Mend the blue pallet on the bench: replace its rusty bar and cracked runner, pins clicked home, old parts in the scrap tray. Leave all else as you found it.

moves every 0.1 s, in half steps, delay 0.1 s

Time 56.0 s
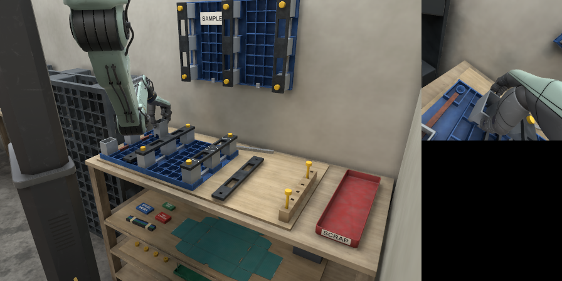C524 R433640611500600500555500584058t520518649i530595650m508595650r486552567e430596499

R501508498
hold
hold
Rt502533492i499483497m499482495
R500500500t501515498i500492499m500492498
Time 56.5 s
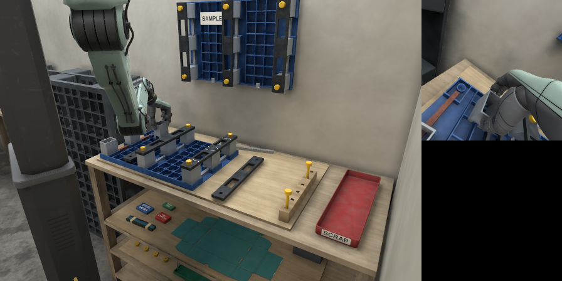C524 R433641611500600500555500583058t520518649i531595650m508595650r486552567e430596499

Rt500499500i500501500m500500501
Rm500501500
Rm500501500
Rt500501500i500501500m500501500
Rt500499500i500502500m500502500
R500496500t500495500i500506500m500506500r500499502
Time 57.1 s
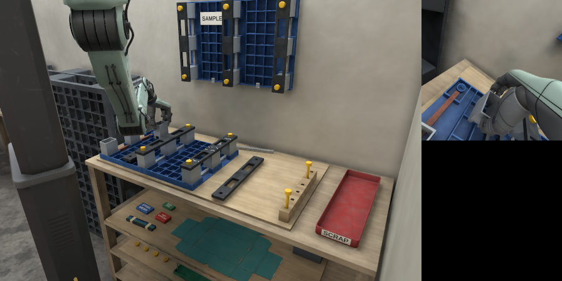C524 R433641611500600500555500583064t519515649i531597650m508597650r486552567e430596499

R500490500t500491500i500509500m500509500r500498506
R500480500t500490500i500510500m500510500
R500466500t500491500i500510500m500510500r500499506
R498454499t500491500i500510500m500510500r500499506
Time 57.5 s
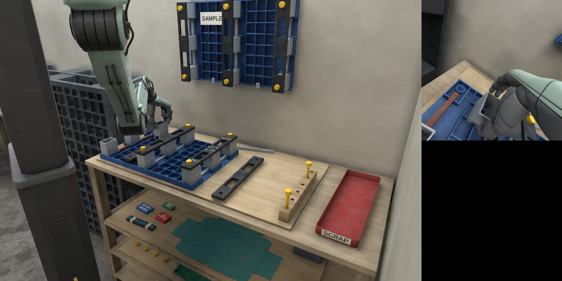C524 R433638611500600500555500583082t519506649i531607650m508607650r487550573e430596499

R485454494t500491500i500511500m500510500r500499505
R469462491t500492500m500507500r500499504
R444482484i500503500r500499502
R419502476i500499500m500500499
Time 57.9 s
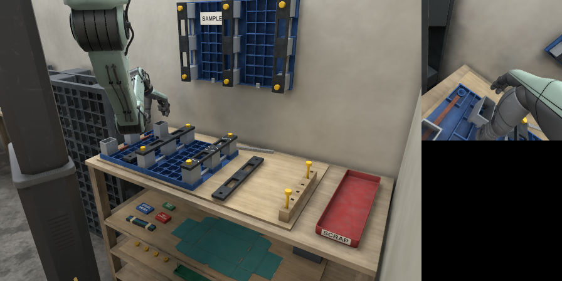C524 R428629609500600501555500583105t519495649i531620650m508618650r487549579e428595500

R408512472i500498500
R406514472
R410516471
R421518473
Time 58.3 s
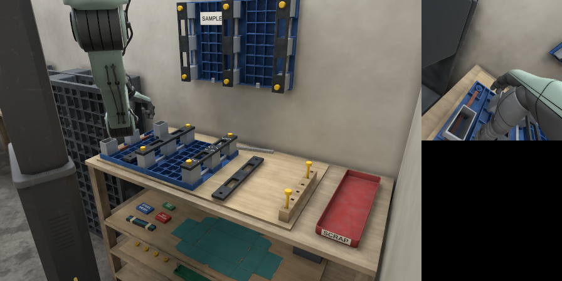C524 R405632603500600500555500583105t519494649i531618650m508618649r487548580e418597495

R447524482
R473530492
R490522498
hold
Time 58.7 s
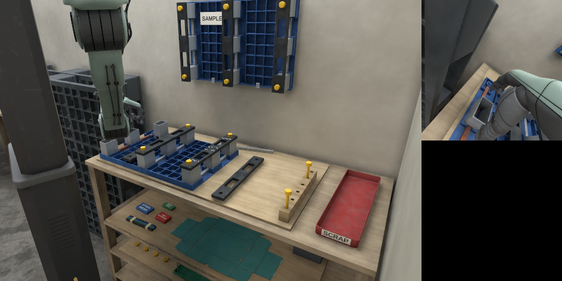C524 R398637600500600500555500583105t519494649i531618650m508618649r487548580e415597494

R500500500
hold
hold
R500514500t500503500i500497500m500496500
R499526502t500506500i500494500m500492500
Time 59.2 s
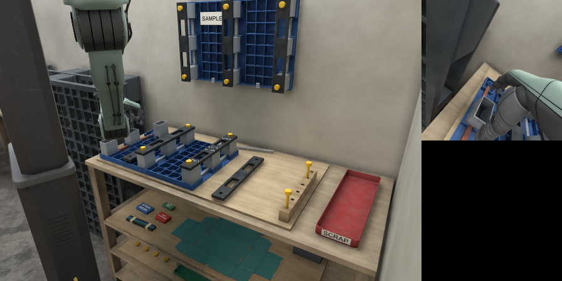C524 R397637600500600500555500583105t519494649i531618650m508618649r487548580e415597494

R500530500t500509500i500491500m500490501
R500528500t500510500i500490500m500489501
R500526500t500511500i500489500m500489500
R500522500t500510500i500489500m500489500
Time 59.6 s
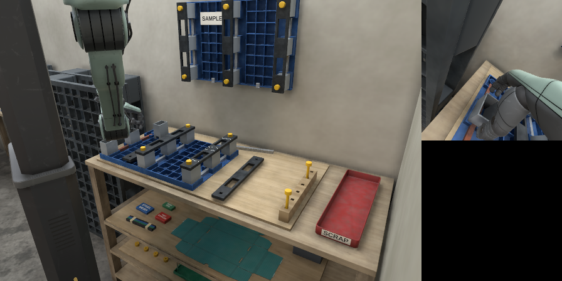C524 R397644600500600500555500583082t520505649i531606650m508605650r487548580e415598493

Rt500510500i500489500m500489500
R501504498t500509500i500489500m500489500
R501500498t500509500i500494500m500495500
Rt500504500i500497500m500497499
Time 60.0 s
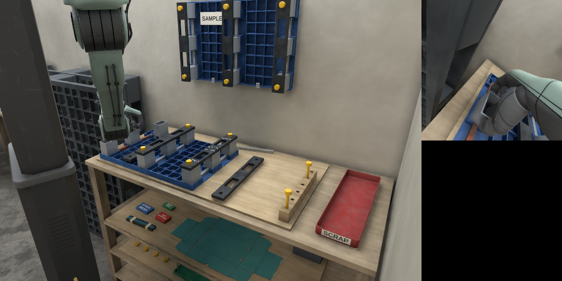C524 R397646600500600500555500583061t520514649i531594650m508594651r487548580e415598493

Rt501518498i499491499m499490497r500500497
Rt502533494i498484497m499483495r500500496
Rt503537491i498481496m499481494
R500498500t503539491i498478496m499478494r500500497
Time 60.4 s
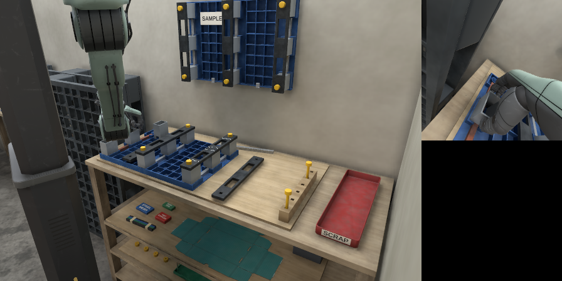C524 R397646600500600500555500584058t520516649i530594650m508594650r487548576e416598493

R500488500r500500497
R501476498r500500497
R500462500m500479494r500501497
R501458498i499480496r500501497
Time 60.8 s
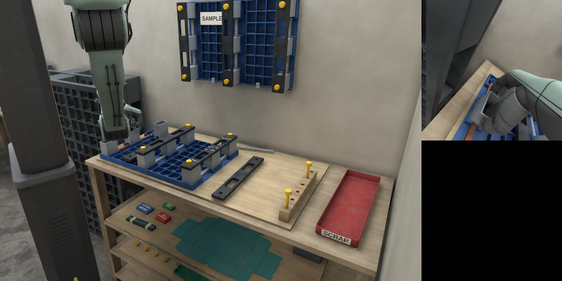C524 R397643600500600500555500583058t520516649i530593650m508593650r487549572e415598493

R509456488
R522462476t502538491m499481494r500501497
R539480459
R552496445
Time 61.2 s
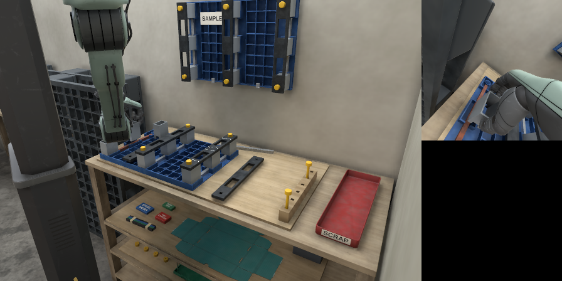C524 R402635595500600501555500583058t520516649i531593650m508593650r487550569e418600489

R556502440t502537492i498481497m500481495r500502498
R552500445
R538510461
R521522478
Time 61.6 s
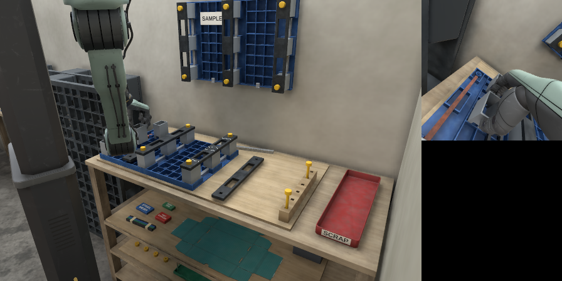C524 R413636583499600501555500584058t520516649i531593650m509593650r487552567e424607478

R510524491t502536492i498482496
R501520498t502535492m499482495
R498514499
R500510500
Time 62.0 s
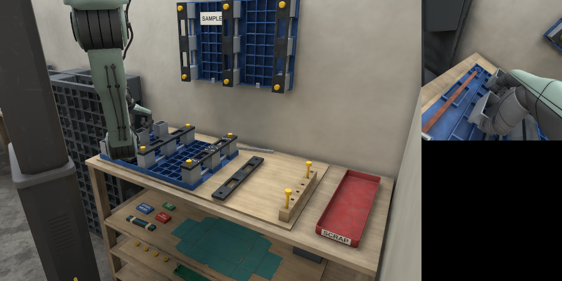C524 R414640582500600500555500583058t519515649i530592650m508593650r487552567e425608476

R500508500t502537492i499482497m499482495
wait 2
R500502500t502527496i499486498m500486497
R500500500t500509499i500495499m500495499
Rt500499500i500501500m500501500
hold
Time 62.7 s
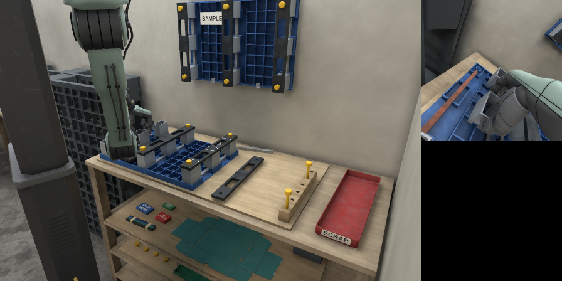C524 R414641582500600500555500583059t519515649i531593650m508593650r487552567e425608476

Ri500501500m500501500
Rt500501500i500501500m500501500
R500498500t500498500i500503500m500503500
R500496500t500495500i500507500m500507500r500498504
R500490500t500493500i500509500m500509500r500497507
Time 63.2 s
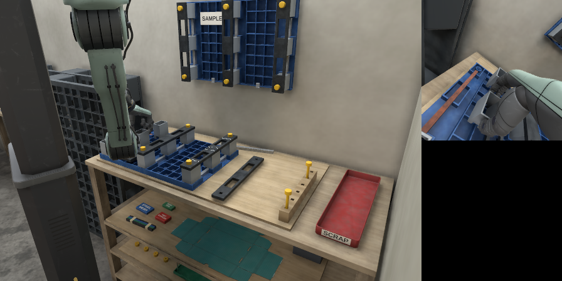C524 R414641582500600500555500583067t519511649i531597650m508598650r487552568e425608476

R500482500t500493500i500510500m500510500r500497508
R500466500t500492500i500510500m500510500r500499507
R498452499t500491500i500510500m500510500r500499505
R485452494t500490500i500511500m500511500r500500504
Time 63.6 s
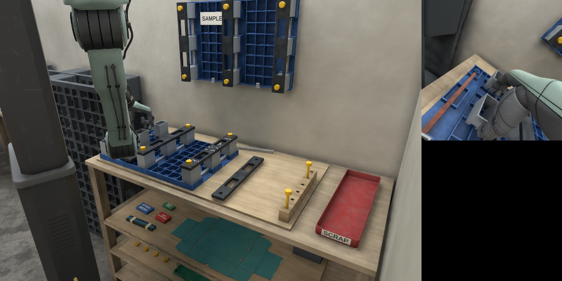C524 R414634582500600500555500583090t519501649i531611650m508611650r487549577e424607478

R468462488
R442484478
R419502472
R407512468
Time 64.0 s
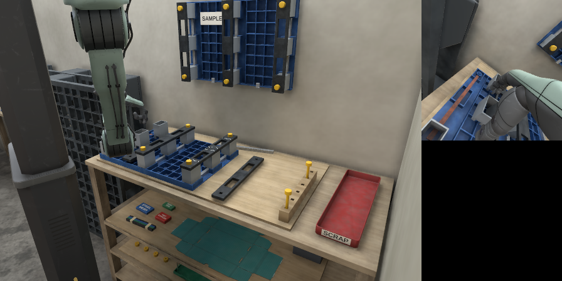C524 R402629578500600500555500583105t519494649i531618650m508618650r487549579e420606478

R404512466
R407514468
R417518471
R445526482
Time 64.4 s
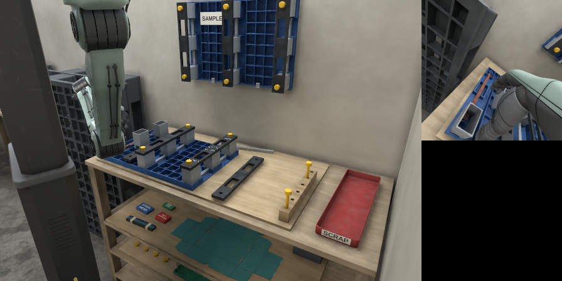C524 R381633571500600501555499583105t519494649i531618650m508618650r487549579e412606476

R472532490
R489522496
R498508499
hold
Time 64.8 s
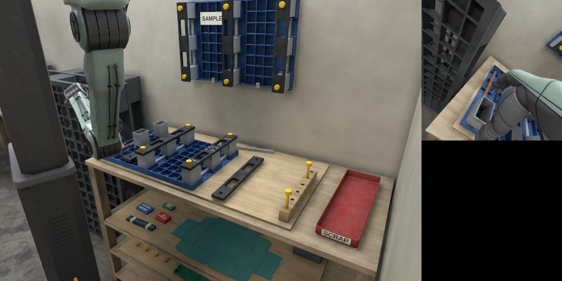C524 R377637570500600500555500583105t519494649i531618650m508618650r487549579e411606475

hold
hold
R500514500t500503500i500497500m500497500
R500526500t500507500i500494500m500494500
R500530500t500509500i500491500m500491500
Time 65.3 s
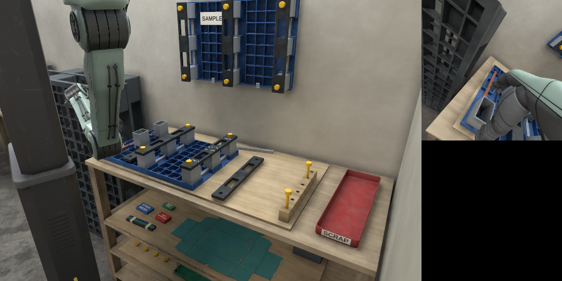C524 R377639570500600500555500583101t519496649i531616650m508617650r487549579e412606474

R500528500t500510500i500490500m500490500
R500526500t500510500i500490500m500489500
R500522500t500511500i500489500m500489500
R500512500t500510500i500489500m500489500
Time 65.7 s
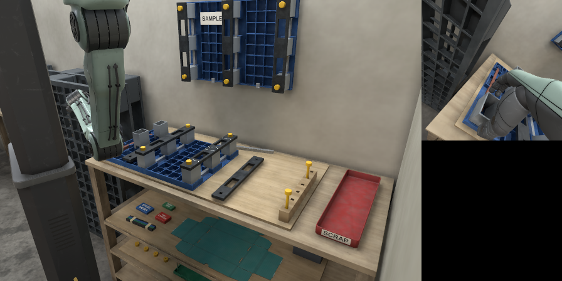C524 R377645570500600500555500583080t519507649i531605650m508606650r487549579e412607473

Rt500509500i500489500m500489500
R500500500t500509500i500490500m500489500
Rt500499500i500499500m500499500
Rt501513499i499494499m500494498r500500498
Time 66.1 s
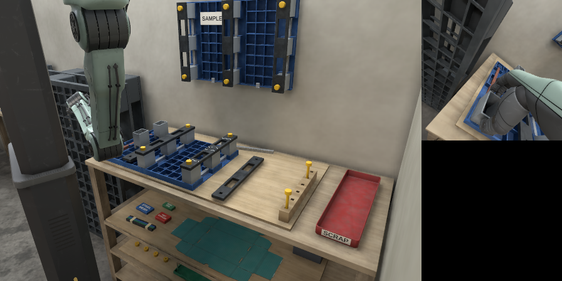C524 R377646570500600500555500583061t519514649i531594651m508594651r487549579e413607473

Rt502529495i498488498m499488496r500500496
Rt503539491i498482496m499482494
R501498498r500500496
R500488500t503539490i499478496m500479494r500500497
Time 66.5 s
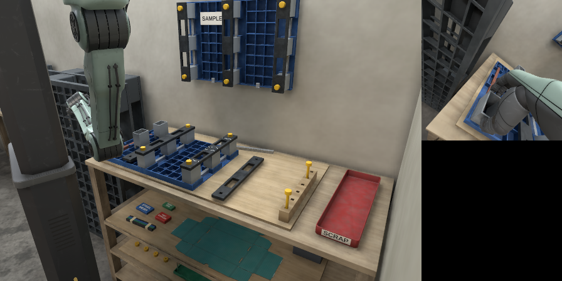C524 R377647570500600500555500584058t519517649i530594650m508594650r487549576e413607473

R500476500r500500497
R500464500r500501497
R503456499
R512458492t503539491i498479496r500501497
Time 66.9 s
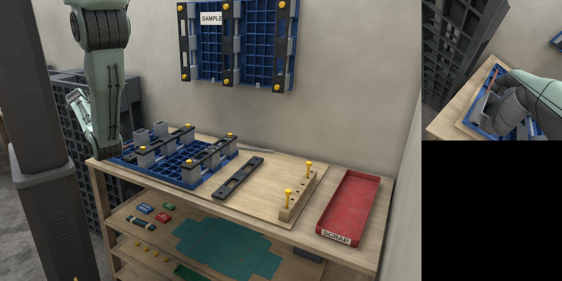C524 R377641570500600500555500584058t519516649i532593650m509594650r487549572e412607473

R523468479t503538492i498480497m499480495r500501497
R542482462
R557494451t503536492i498481497m499482495r500501498
R561500446t503535493i498482497r500501499
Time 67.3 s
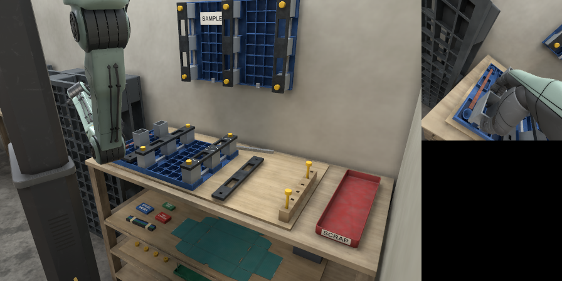C524 R384635564500600501555500583058t519516649i531593650m509593650r487551569e415608470

R555500450t503534493i498483497m499483496
R539510463t503533494
R523522479
R509524493
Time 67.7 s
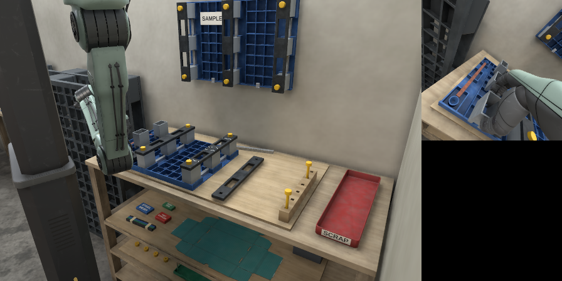C524 R395637554499600501555500584058t519516649i531593650m509593650r487551568e423613460

R503518499
R500516500t503535493
R500512500t504537492i498482496m499483495
R500506500
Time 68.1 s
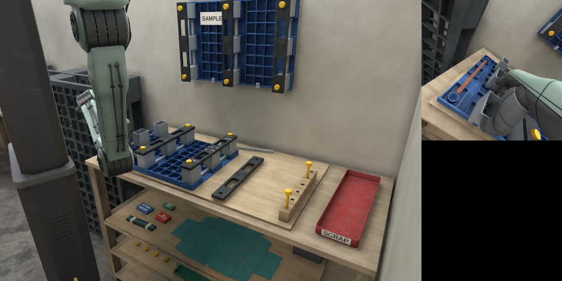C524 R395641554500600500555500584058t519516649i531593650m508593650r487551568e425613457

Rt504538491i498481496m499482494
hold
Rt504540491m499481495
Rt503531495i499485498m500486497
Rt501510499i500495499m500495499
R500500500t500499500i500501500m500500499
Rm500501500
Ri500501500
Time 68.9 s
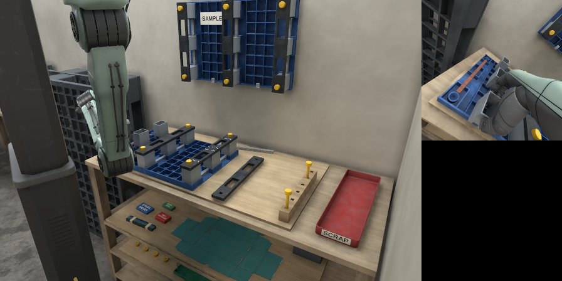C524 R395641554500600500555500583060t519514649i531594650m508594650r487551568e425613457

Rt500500499i500501500m500501500
Rt500498500i500503500m500503500
R500498500t500495500i500507500m500507500r500499503
R500496500t500494500i500508500m500508500r500498507
R500490500t500497500i500505500m500505500r500497508
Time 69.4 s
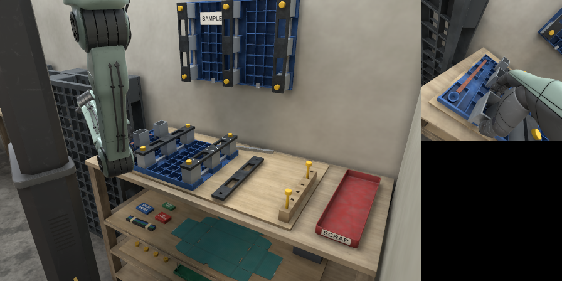C524 R395641554500600500555500583073t519509649i531601650m508601650r487550571e425613457

R500482500t501500500r500498508
R500466500t500501500
R500450500500498500500t500501500r500500503
R499436504500494500500
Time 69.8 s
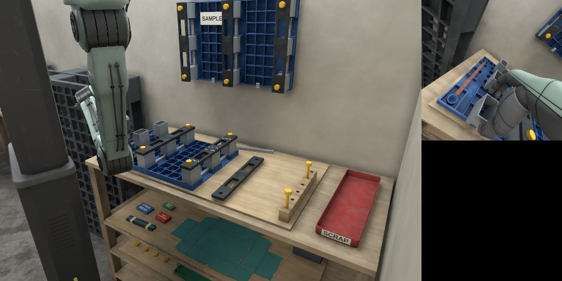C524 R395633554500600501555500584075t519509648i531603650m508603650r487548579e424613459

R497434508498488499500
R497458514498478499500r500500501
R494486521500468500500
R492502523500464500500
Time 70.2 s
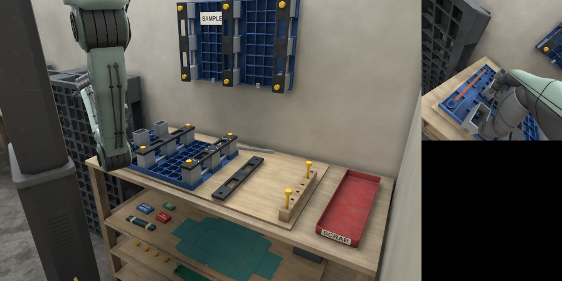C524 R394624557500600500540500592075t519509648i531603650m508603650r487548580e422612464

R492506523500462500500
R492508523502462501500
R494510523502464501500
R494510523500464500500
